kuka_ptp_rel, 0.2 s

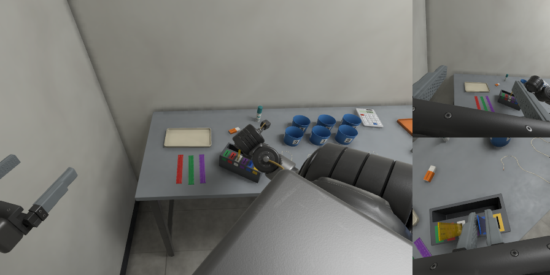R joints -15 35 11 115 15 -96 -118, 352 -606 147, 13 -57 -81, -98 -22 0, 14. L joints 38 13 -25 135 -61 -36 -102, 473 -33 478, 48 -88 -7, -88 -48 0, 110. Torso joints 941. Camera 105 -60 780, 48 -53 -70, -74 -68 0

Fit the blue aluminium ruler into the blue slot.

R: PTP_REL {A1 -0.14, A2 0.43, A3 -0.27, A4 1.21, A5 -0.06, A6 -1.21, A7 0.57}
